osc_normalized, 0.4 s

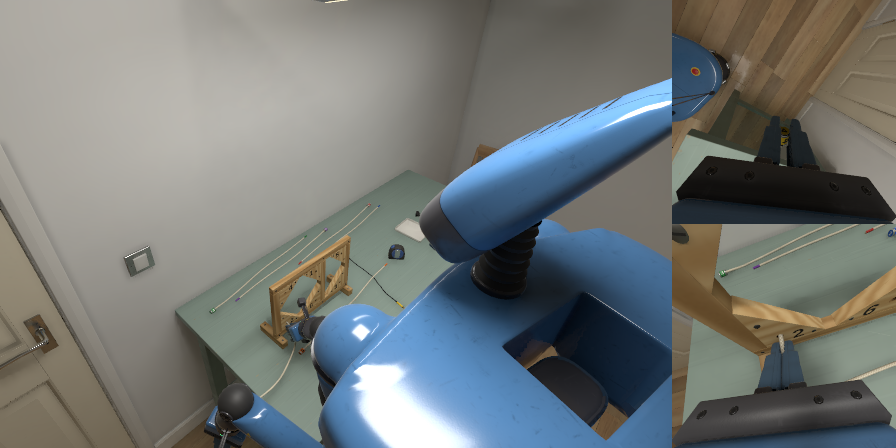R 631 60 72, 72 12 -68, 12 -99 -4, 5. L 329 403 174, 18 19 -97, 74 62 26, 14. Base. Camera -193 452 1215, 66 -45 -60, -54 -84 4

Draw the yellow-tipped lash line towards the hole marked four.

[0.000, 0.000, 0.000, 0.000, 0.000, 0.000, 0.99, 0.325, -0.436, -0.209, -0.036, 0.131, -0.279, 0.99, 0.000, 0.000, 0.000]
